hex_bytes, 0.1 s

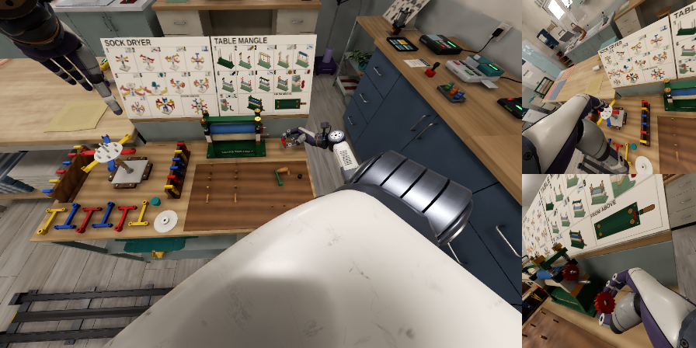R 117 609 572, -88 44 -17, -17 4 99, 34, tips 15 22 124, 24 72 125, 6 71 125, -10 43 56, -22 42 51. L -317 214 334, 0 100 0, 63 0 -78, 96, tips 15 12 123, 21 -106 124, 4 -106 125, -13 -107 122, -28 -104 102. Base. Head -39 57. Camera 692, 0 84 54, 100 0 0

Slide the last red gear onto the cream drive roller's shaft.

82A8468167DC8DE843CB3800800800800800800800800800800800800800800800800800800800800800000800800800800800800800800800800800800800800800800800800800800
